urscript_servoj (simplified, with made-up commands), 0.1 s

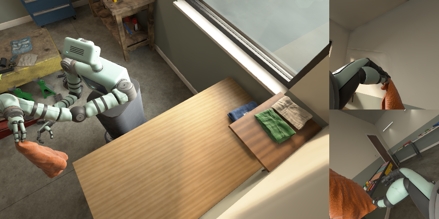R joints 15 11 -14 123 22 -55 107, 513 -83 285, 52 84 -14, 85 -53 0, 43, tips 13 12 105, 18 67 105, 3 67 105. L joints 103 -3 -7 52 -26 -138 132, 562 118 678, 67 64 -36, 32 -69 -65, 0, tips 13 -39 105, 18 -45 106, 2 -40 104. Torso joints 303. Base. Camera 501 705 1342, -44 -21 -88, -47 88 3
right: servoj([0.2669, 0.1836, -0.2426, 2.1554, 0.3876, -0.9579, 1.8668])
right: rq_move(120)
right: set_thumb([0.013, 0.012, 0.105])
right: set_index([0.018, 0.067, 0.105])
right: set_middle([0.003, 0.067, 0.105])
left: servoj([1.7995, -0.0536, -0.1293, 0.9016, -0.4615, -2.4039, 2.3051])
left: rq_move(255)
left: set_thumb([0.013, -0.039, 0.105])
left: set_index([0.018, -0.045, 0.106])
left: set_middle([0.002, -0.040, 0.104])
set_torso([0.303])
set_base([0.000, 0.000, 0.0000])

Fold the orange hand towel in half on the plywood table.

right: servoj([0.2667, 0.1842, -0.2422, 2.1562, 0.3887, -0.9587, 1.8671])
right: set_thumb([0.013, 0.011, 0.105])
right: set_middle([0.004, 0.067, 0.105])
left: servoj([1.8004, -0.0542, -0.1291, 0.9006, -0.4622, -2.4047, 2.3063])
left: set_thumb([0.017, -0.069, 0.090])
left: set_index([0.016, -0.022, 0.095])
left: set_middle([0.004, -0.033, 0.100])
set_base([-0.015, -0.002, 0.1101])
